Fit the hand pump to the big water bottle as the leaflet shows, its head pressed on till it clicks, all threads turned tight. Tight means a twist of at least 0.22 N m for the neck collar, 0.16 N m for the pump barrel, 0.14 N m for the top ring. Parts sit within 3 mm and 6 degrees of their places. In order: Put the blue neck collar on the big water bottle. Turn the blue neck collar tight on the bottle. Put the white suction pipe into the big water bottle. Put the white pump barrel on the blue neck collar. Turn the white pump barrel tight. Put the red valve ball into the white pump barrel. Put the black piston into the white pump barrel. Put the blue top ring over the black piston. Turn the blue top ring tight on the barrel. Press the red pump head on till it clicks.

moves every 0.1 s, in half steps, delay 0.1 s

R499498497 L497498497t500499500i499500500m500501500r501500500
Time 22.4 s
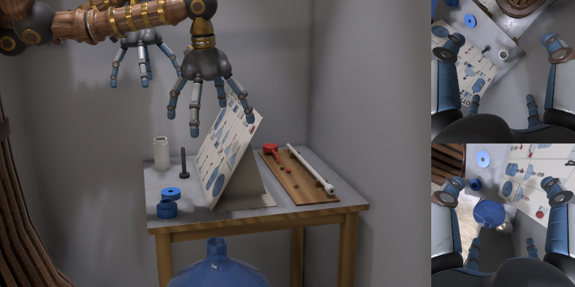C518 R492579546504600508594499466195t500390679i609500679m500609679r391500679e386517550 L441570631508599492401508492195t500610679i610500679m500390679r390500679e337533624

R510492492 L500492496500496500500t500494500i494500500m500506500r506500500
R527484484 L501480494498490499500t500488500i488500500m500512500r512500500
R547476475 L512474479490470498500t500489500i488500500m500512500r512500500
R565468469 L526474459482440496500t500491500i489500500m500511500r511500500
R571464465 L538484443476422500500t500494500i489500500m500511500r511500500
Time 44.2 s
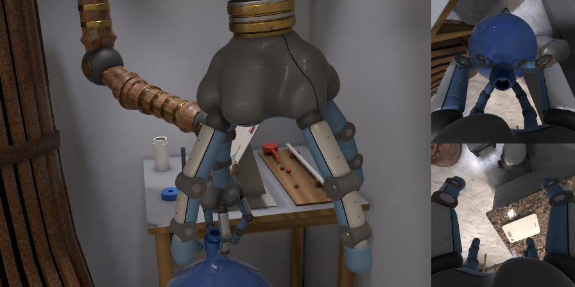C518 R511554358508600504550499414195t500390679i609500679m500609679r391500679e437481436 L494642493500600500590500544066t500542679i544500679m500457678r457500678e420547564

L498498501500408500500
L498498501500406500500
L498498501500406500500
L498498501500408500500
L498498501500408500500
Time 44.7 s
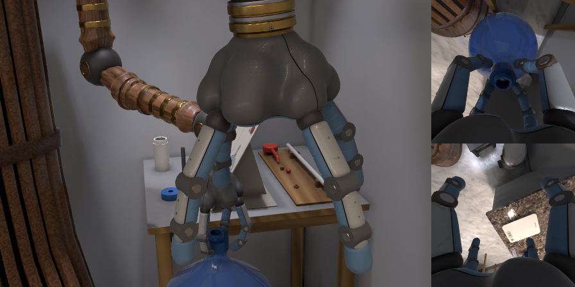C518 R511554358508600504550499414195t500390679i609500679m500609679r391500679e437481436 L494642493500600500529500596066t500543678i544500679m500457678r457500678e420547563

L498498499500406500500
L498498499500406500500
L498500501500408500500
L498500501500408500500
L498498501500406500500
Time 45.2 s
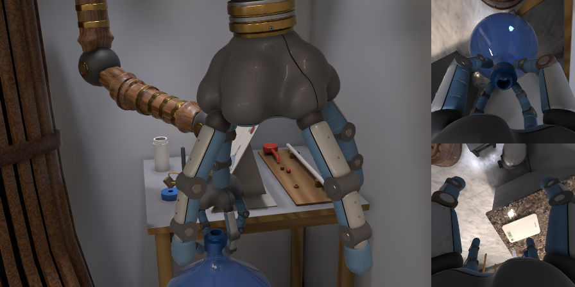C518 R511554358508600504550499414195t500390679i609500679m500609679r391500679e437481436 L494642493500600500443500582066t500543678i544500679m500457678r457500678e419547562

L498498501500412500500
L499498502498422501500
L496498501498444501500
L496498501500474500500
hold
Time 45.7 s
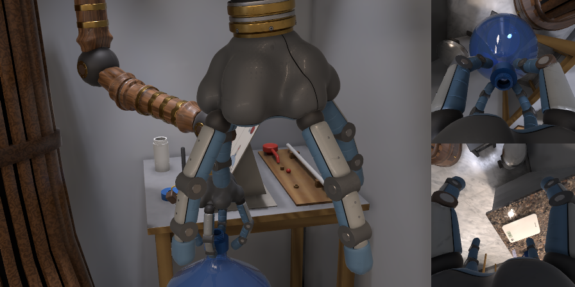C518 R511554358508600504550499414195t500390679i609500679m500609679r391500679e437481436 L494642493500600500402500519066t500543678i544500679m500457678r457500678e418547562

hold
L498500501500502500500t500499500i497500499m500501500r501500500
Lt500496500i494500499m500504500r504500500
L498498501500504500500
L498498501500506500500t500496500i496500500m500504500r504500500
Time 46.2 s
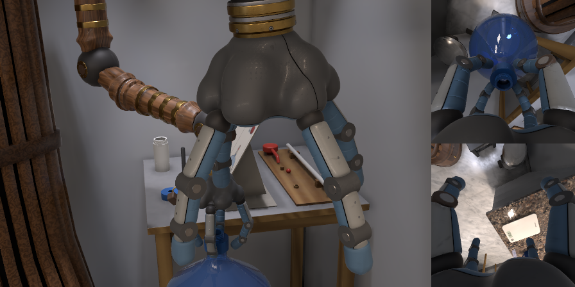C518 R511554358508600504550499414195t500390679i609500679m500609679r391500679e437481436 L494642493500600500401500517064t500542678i541500679m500458678r458500678e418547562

L498498501500508500500t500496500i496500500m500504500r504500500
L498498501500520500500t500496500m500504500r504500500
L498498501500550500500t500501500i496500500m500504500r504500500
L500500500499580498500i501500500m500504500r499500500
L500500500499592498500t500494498i492500497m500507497r508499497
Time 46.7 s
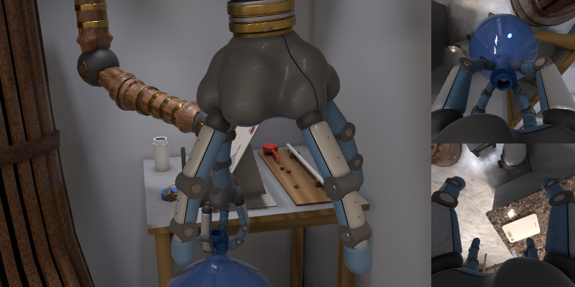C518 R510554358508600504550499414195t500390679i609500679m500609679r391500679e437481436 L494642493500600500408500538055t500538679i537500679m500463679r462501679e419547562

L496500501500594500500t500484494i481501492m501516493r519499492
L496498501500594500500t500477490i470501485m501525487r528499486
L498498501500594500500m501526486r527500486
L498498499502596499500i471502486m500526487r526501487
L498496499499596498500r526502487
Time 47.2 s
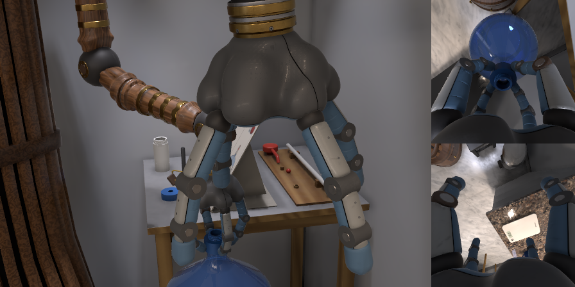C518 R511554358508600504550499414195t500390679i609500679m500609679r391500679e437481436 L494642493500600500482500598051t500536678i536499678m500465678r465499678e419547562

L498496501499594498500
L500498500500594500500
L500498500500594500500e513500501
L500496500499594498500i471503485m501526487
L500496500499594498500
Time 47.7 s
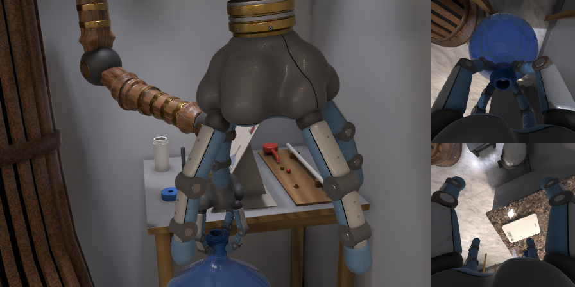C518 R510554358508600504550499414195t500390679i609500679m500609679r391500679e437481436 L494642493499600500561500579051t500536678i536499678m500465678r465500678e420547563

L500498500499594498500
L500498500499596498500
L500496500500596500500
L500496500500594500500
L502498499499588498500
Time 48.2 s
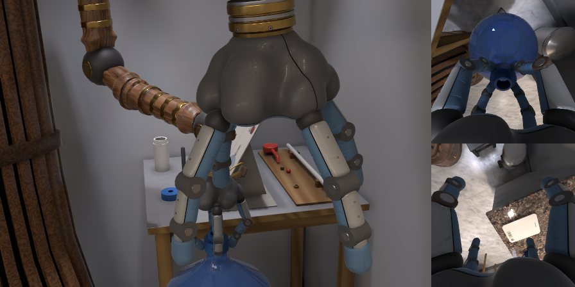C518 R510554358508600504550499414195t500390679i609500679m500609679r391500679e437481436 L493643493500600500600500499051t500536678i536499678m500465678r465499678e421547564

L502496499498578499500i471504485r526503487
L500496500498558501500
L501496498500528500500
L501496498
hold
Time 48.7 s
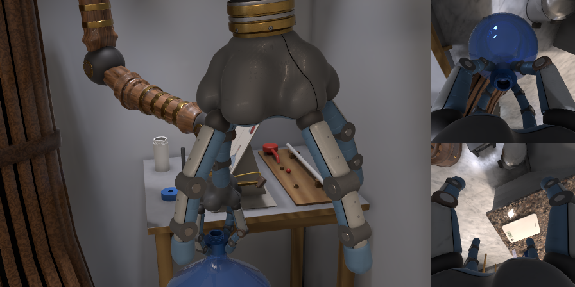C518 R510554358508600504550499414195t500390679i609500679m500609679r391500679e437481436 L493643493499600500581501442051t500536678i535499678m500465678r465500678e422547565

hold
Lt500489496i483503493m501515494r515502494
L501496498499496498500t500499500i498500500m500502500r502500500
Lt500501500i501500500m500499500r499500500
L499498498498494501500t500502500i501500500m500499500r499501500
L500498500498486501500t500502499i501501499m500499499r499501499
L500498500500472500500t500503499i502501499m500499499r498501499
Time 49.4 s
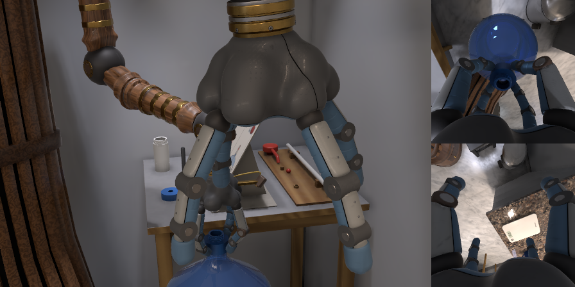C518 R510554358508600504550499414195t500390679i609500679m500609679r391500679e437481436 L494642493500600500582500443055t500538679i538498679m500462679r463499679e422547565

L498500499500444500500t500503500i504500499m499497499r496500499
L496500499500418500500i503500500
L496500501500408500500r498500500
L498500501500406500500t500501500i502500500m500498500
L498500501502406499500t500502501i502501501m500498501r499500501
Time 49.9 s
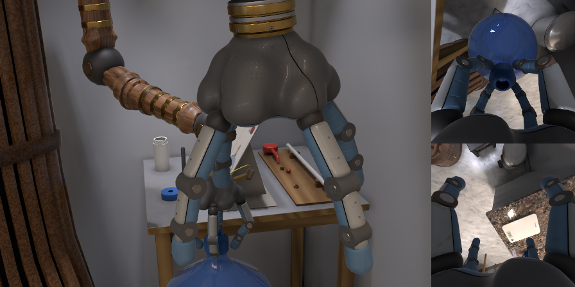C518 R511554358508600504550499414195t500390679i609500679m500609679r391500679e437481436 L494643493500600500600500508062t500541678i541499678m499459678r459499678e421547564

L498498501502408499500
L498498501500408500500m501499501r498501501
L498498501500406500500
L496498501500406500500
L498498501500408500500
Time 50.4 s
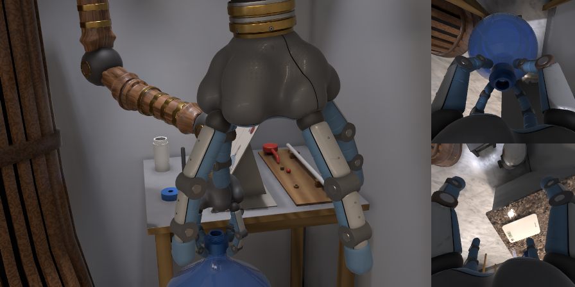C518 R511554358508600504550499414195t500390679i609500679m500609679r391500679e437481436 L494643493500600500562500579066t500543679i543500679m500457679r457500679e420547563

L498498501500408500500
L498498499500408500500
L498500499500408500500
L498500501500406500500
L498498501500406500500
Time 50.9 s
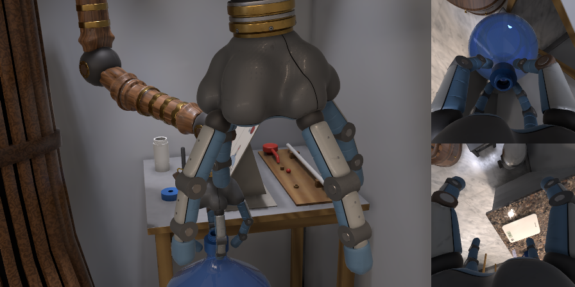C518 R511554358508600504550499414195t500390679i609500679m500609679r391500679e437481436 L494643493500600500468500595066t500543679i543500679m500457679r457500679e419547562

L498498501500408500500
L498498501500412500500
L496498501500424500500
L498498501500442500500
L498498501500470500500
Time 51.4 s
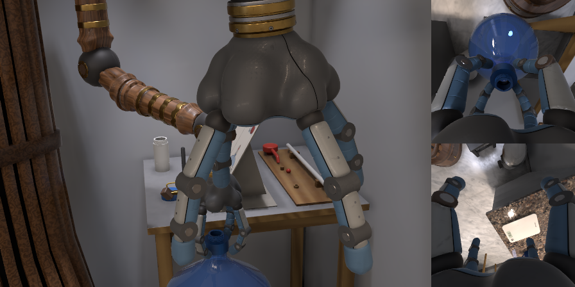C518 R511554358508600504550499414195t500390679i609500679m500609679r391500679e437481436 L494643493500600500411500546066t500543679i543500679m500457679r457500679e419547562

hold
hold
Lt500498500i499500500m500501500r501500500
L498498501500502500500t500494500i495500500m500505500r505500500
hold
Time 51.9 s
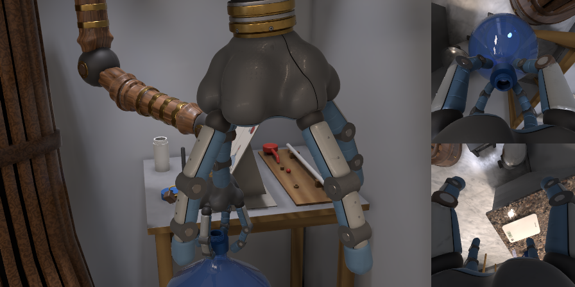C518 R511554358508600504550499414195t500390679i609500679m500609679r391500679e437481436 L494643493500600500406500534065t500542679i542500679m500457679r457500679e419547562

L498498501500504500500t500494500i495500500m500505500r505500500
L498498501499510498500t500499499i495500500m500505500r505500500
L498500501499520498500t500500499i495500500m500505500r505500500
L498500501500550500500i499500500m500506500r500499500
L498500501500580500500t500490497i489501495m500510496r510499496
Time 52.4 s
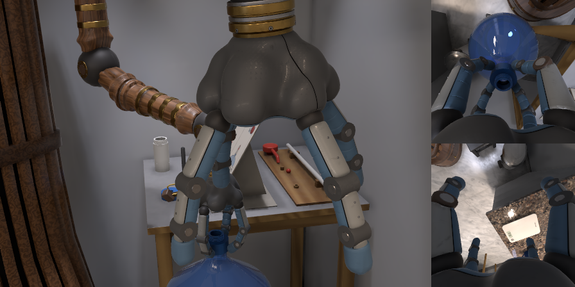C518 R510554358508600504550499414195t500390679i609500679m500609679r391500679e437481436 L494643493500600500416500554055t500539679i537499680m500464680r463501679e419547562

L498500501500592500500t500483493i478501489m500520490r520499490
L496498501500594500500t500477490i470501484m501528484r529500485
L498498501500596500500i471502485m501528485
L498496501500596500500
L498496501499594498500t500480491
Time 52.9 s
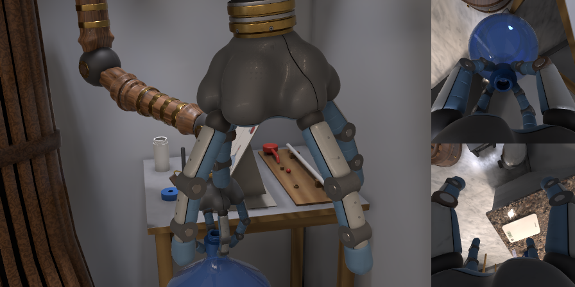C518 R511554358508600504550499414195t500390679i609500679m500609679r391500679e437481436 L494643493500600500491500600051t500536678i535499678m499465678r465500678e420547562

L498496501499594498500r527501487
L498496501500594500500
L500496500500594500500
L500496500500594500500
L498496501499594498500
